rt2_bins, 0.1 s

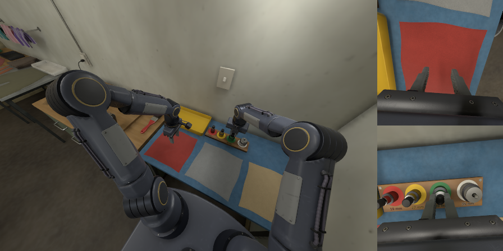R 592 13 914, 16 0 -99, 0 -100 0, 16. L 373 303 952, 0 0 -100, -100 0 0, 45. Base. Camera 42 38 1539, 58 31 -76, 47 -88 0

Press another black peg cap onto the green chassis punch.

0 128 128 128 128 128 128 182 128 128 128 128 128 128 150 128 128 128
